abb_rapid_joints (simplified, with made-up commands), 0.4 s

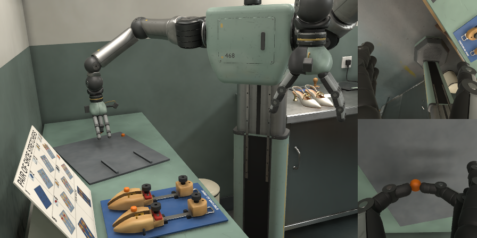R joints 79 119 -112 93 -58 5 13, 123 -693 922, 1 3 -100, 63 77 3, 11, tips 0 -18 129, 23 82 144, 0 11 131, -23 85 142. L joints 138 40 -130 110 -73 31 -118, 497 255 1207, 0 0 -100, 0 -100 0, 126, tips 0 76 145, 23 -74 147, 0 -74 147, -23 -74 147. Torso joints 847. Base. Camera 1325 353 1429, -85 -45 -29, -45 89 -4
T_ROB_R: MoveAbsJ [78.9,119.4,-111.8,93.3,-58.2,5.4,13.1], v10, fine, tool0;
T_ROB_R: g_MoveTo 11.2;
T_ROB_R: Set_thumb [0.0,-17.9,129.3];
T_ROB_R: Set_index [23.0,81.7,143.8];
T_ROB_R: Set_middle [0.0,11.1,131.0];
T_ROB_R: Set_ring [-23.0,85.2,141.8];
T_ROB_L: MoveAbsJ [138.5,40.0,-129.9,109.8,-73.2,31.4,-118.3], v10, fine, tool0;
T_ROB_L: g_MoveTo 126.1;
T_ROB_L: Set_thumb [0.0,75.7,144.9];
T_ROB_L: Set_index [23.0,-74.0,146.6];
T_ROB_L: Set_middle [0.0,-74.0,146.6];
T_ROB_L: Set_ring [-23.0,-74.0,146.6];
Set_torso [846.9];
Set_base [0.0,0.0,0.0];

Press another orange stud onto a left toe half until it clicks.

T_ROB_R: MoveAbsJ [82.0,115.6,-109.8,106.4,-62.8,-2.5,24.8], v300, fine, tool0;
T_ROB_R: g_MoveTo 0.0;
T_ROB_R: Set_thumb [0.0,-11.7,125.7];
T_ROB_R: Set_index [23.0,77.8,145.4];
T_ROB_R: Set_middle [0.0,1.0,125.0];
T_ROB_R: Set_ring [-23.0,81.2,143.8];
T_ROB_L: MoveAbsJ [138.1,40.0,-129.9,110.0,-72.8,31.0,-118.0], v10, fine, tool0;
Set_torso [851.0];
Set_base [0.1,0.0,0.0];
